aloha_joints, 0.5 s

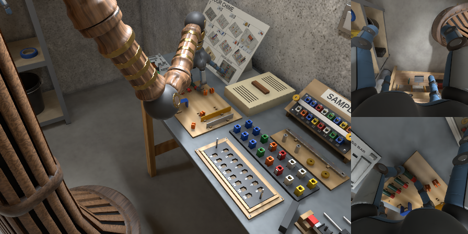R joints 48 23 -65 96 20 -104 137, 634 -230 30, 3 -1 -100, -45 -89 0, 46, tips 0 -32 180, 145 0 159, 0 34 179, -145 0 158. L joints 3 75 94 125 -75 -96 -15, 293 654 277, 0 0 -100, 39 -92 0, 195, tips 0 110 179, 110 0 179, 0 -110 179, -110 0 179. Torso joints 533. Base. Camera -300 -779 788, 61 43 -66, 57 -82 0
[0.047, 1.304, 1.636, 2.187, -1.312, -1.671, -0.262, 1.00, 0.000, 0.110, 0.179, 0.110, 0.000, 0.179, 0.000, -0.110, 0.179, -0.110, 0.000, 0.179, 0.840, 0.393, -1.130, 1.676, 0.341, -1.807, 2.386, 0.24, 0.000, -0.032, 0.180, 0.145, 0.000, 0.159, 0.000, 0.034, 0.179, -0.145, 0.000, 0.158, 0.533, 0.000, 0.000, 0.000]

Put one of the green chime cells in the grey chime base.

[0.047, 1.304, 1.636, 2.187, -1.312, -1.671, -0.263, 1.00, 0.000, 0.110, 0.179, 0.110, 0.000, 0.179, 0.000, -0.110, 0.179, -0.110, 0.000, 0.179, 0.843, 0.408, -1.139, 1.692, 0.358, -1.824, 2.400, 0.16, 0.000, -0.027, 0.177, 0.139, 0.000, 0.163, 0.000, 0.027, 0.177, -0.134, 0.000, 0.167, 0.533, 0.000, 0.000, 0.000]
